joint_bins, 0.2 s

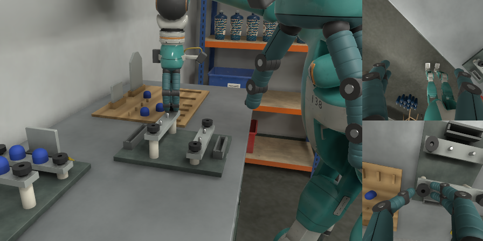R joints 112 75 -95 113 102 -75 -6, 449 -229 946, 0 0 -100, 44 90 -1, 30, tips 0 -24 145, 12 23 147, -12 24 147. L joints 133 69 -107 92 -61 84 -47, 508 232 1076, 0 0 -100, 0 -100 0, 126, tips 0 75 145, 12 -74 147, -12 -74 147. Torso joints 450. Base. Camera 736 435 1180, -40 -84 -36, -91 42 2

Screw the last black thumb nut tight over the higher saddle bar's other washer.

125 128 132 128 127 126 44 62 128 128 128 128 128 128 128 128 128 128 128 128 128 128 128 128 255 128 128 128 128 128 128 128 128 128 128 128 128 128
